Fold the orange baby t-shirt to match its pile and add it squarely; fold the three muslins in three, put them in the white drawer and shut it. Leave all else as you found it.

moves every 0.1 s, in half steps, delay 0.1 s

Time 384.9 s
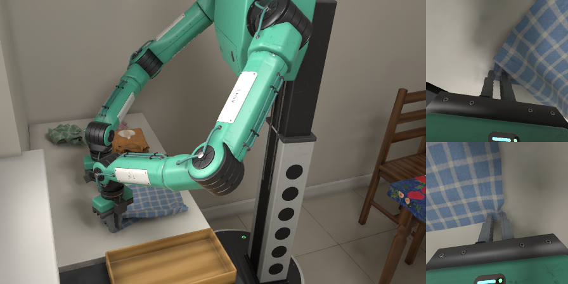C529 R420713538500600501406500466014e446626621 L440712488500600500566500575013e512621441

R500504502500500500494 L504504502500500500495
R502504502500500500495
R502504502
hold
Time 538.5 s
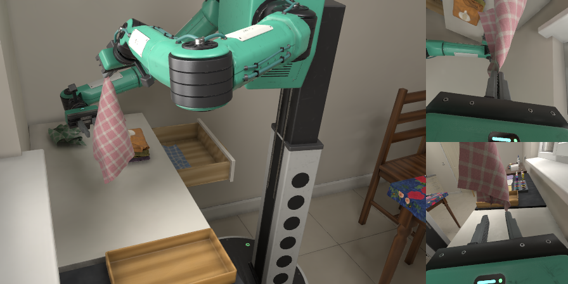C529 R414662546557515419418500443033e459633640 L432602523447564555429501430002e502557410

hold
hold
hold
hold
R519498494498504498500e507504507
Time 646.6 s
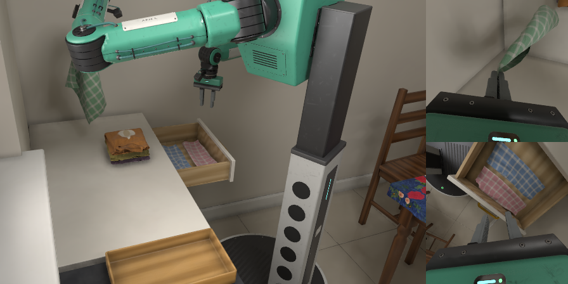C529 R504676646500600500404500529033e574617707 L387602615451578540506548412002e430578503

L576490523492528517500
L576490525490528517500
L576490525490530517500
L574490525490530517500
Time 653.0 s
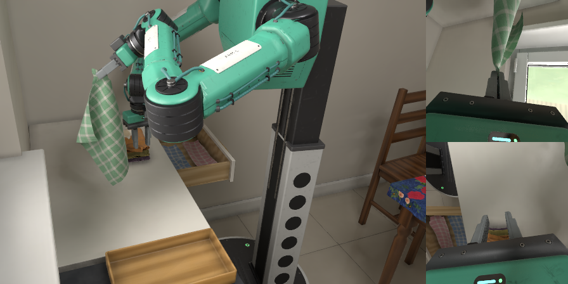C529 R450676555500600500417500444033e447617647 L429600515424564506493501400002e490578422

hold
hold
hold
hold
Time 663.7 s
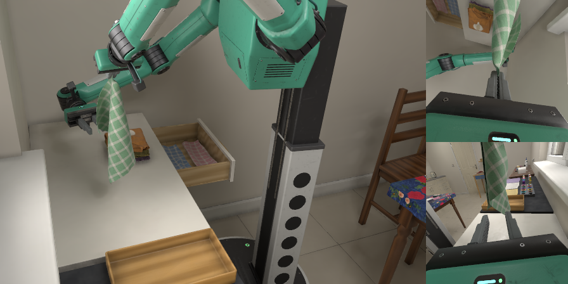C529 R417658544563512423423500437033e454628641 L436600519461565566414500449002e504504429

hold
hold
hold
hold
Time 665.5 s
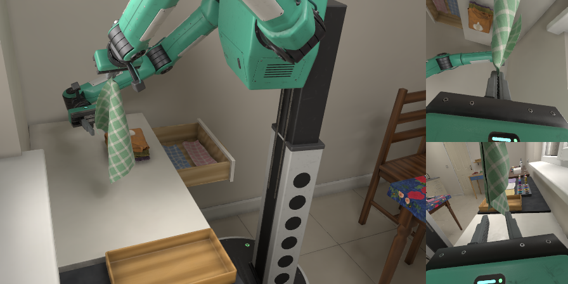C529 R420659543556512418418500443030e458629647 L436600519461565566414500449002e504504429

R540502499498532498500
R539504496496532498496
R541504497496532500500e559516545
R539502496498528500500
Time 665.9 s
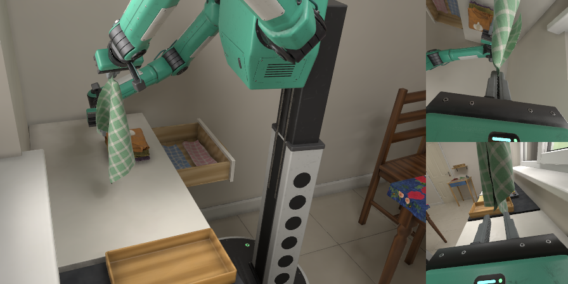C529 R428660543536510407407500464026e472634659 L436600519461565566414500449002e504504429

R528500487498518500500
R517500476
R510500469
R508502467
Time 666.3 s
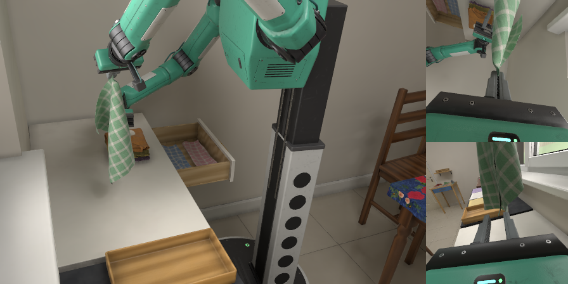C529 R434660540523509403403499477026e480636663 L436600519461565566414500449002e504504429

R510502467
R512502469
R512500469
R509500473
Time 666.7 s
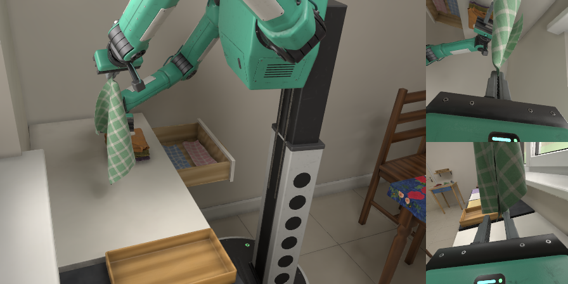C529 R435661533523509403403499477026e479639658 L436600519461565566414500449002e504504429

R506500483
hold
hold
hold
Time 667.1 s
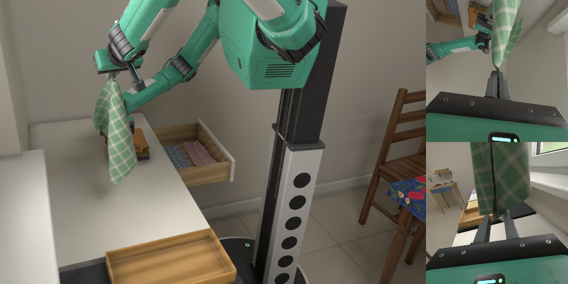C529 R436661529523509403403499477026e478640655 L436600519461565566414500449002e504504429

R502498500
hold
hold
R501502512e495494507
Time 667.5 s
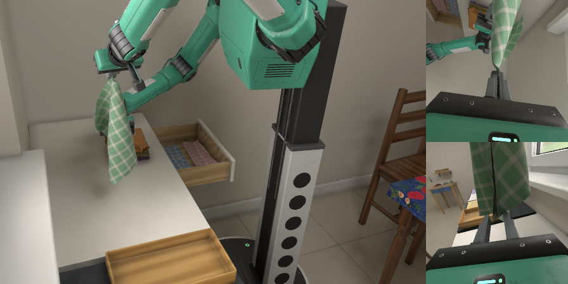C529 R436661529523509403403499477026e478640655 L436600519461565566414500449002e504504429

R501504522
R501506528
R501506526500500498500
R501508526
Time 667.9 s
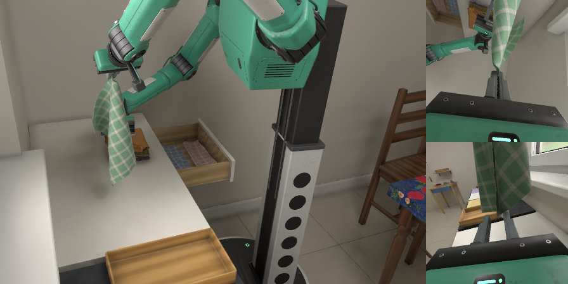C529 R436662533523509403403499477026e479639658 L436600519461565566414500449002e504505429

R501508524
R502504516
hold
hold
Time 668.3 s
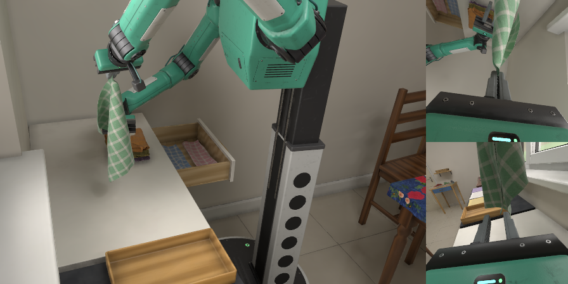C529 R436664537523509403403500477026e481638661 L436600519461565566414500449002e504504429

hold
hold
hold
hold
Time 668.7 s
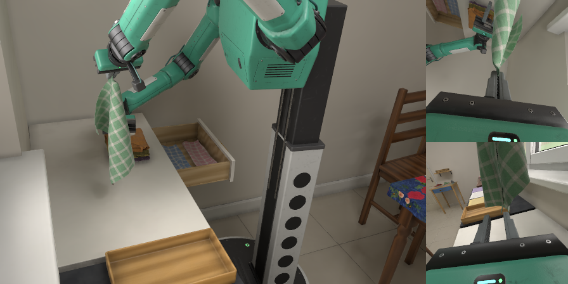C529 R436664537523509403403500477026e481638661 L436600519461565566414500449002e504504429

hold
hold
hold
hold
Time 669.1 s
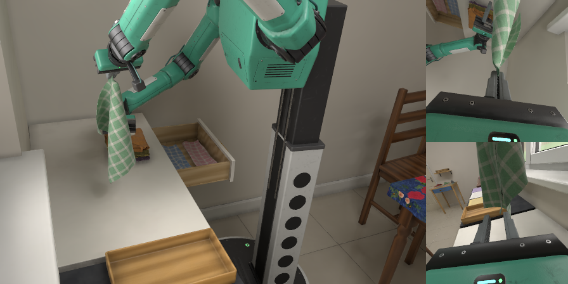C529 R436664537523509403403500477026e481638661 L436600519461565566414500449002e504504429

hold
hold
hold
hold
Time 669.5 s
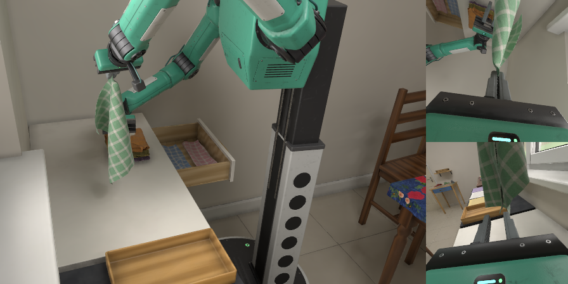C529 R436664537523509403403500477026e481638661 L436600519461565566414500449002e504504429

hold
hold
hold
hold
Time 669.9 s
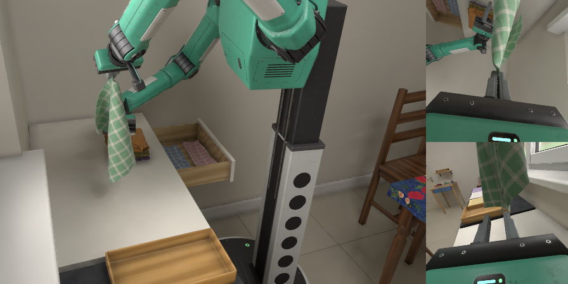C529 R436664537523509403403500477026e481638661 L436600519461565566414500449002e504504429

hold
hold
hold
R499494488
R499488478
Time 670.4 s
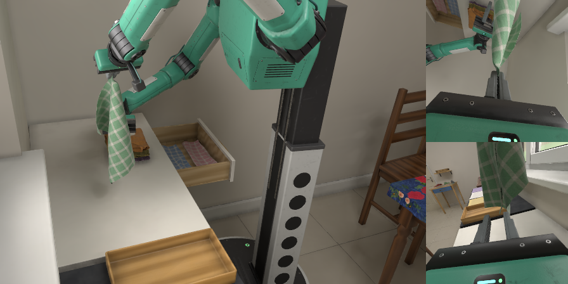C529 R436664537523509403403500477026e481638661 L436600519461565566414500449002e504504429

R503490474
R507494479
R506498481
R506498483
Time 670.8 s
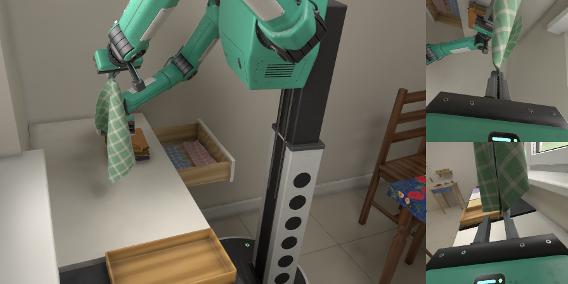C529 R436662533523509403403500477026e479639658 L436600519461565566414500449002e504504429

R505498491
hold
hold
hold
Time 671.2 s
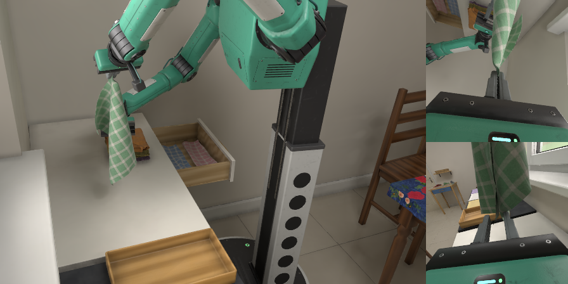C529 R437662530523509403403500477026e479640656 L436600519461565566414500449002e504504429

R502498500
hold
hold
hold
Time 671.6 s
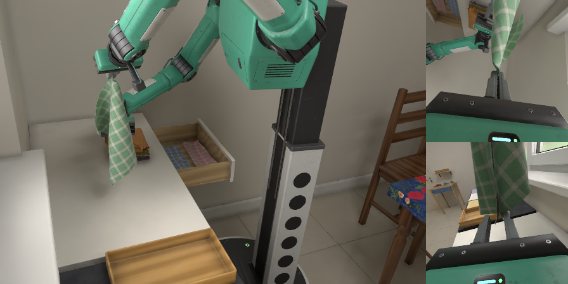C529 R437662530523509403403500477026e479640656 L436600519461565566414500449002e504504429

hold
hold
hold
hold
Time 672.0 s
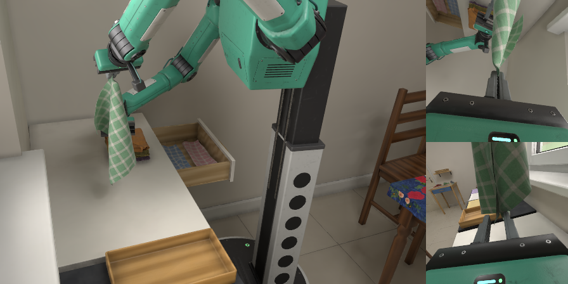C529 R437662530523509403403500477026e479640656 L436600519461565566414500449002e504504429

hold
R504498500500500502496
R504498502500500502492
R506498503
R506498503500500500495
hold
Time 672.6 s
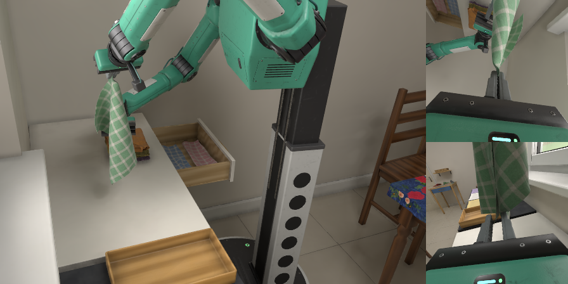C529 R437662530523509403403499477013e479640656 L436600519461565566414500449002e504504429

R504500500
hold
R504498498
R504498496500500500497
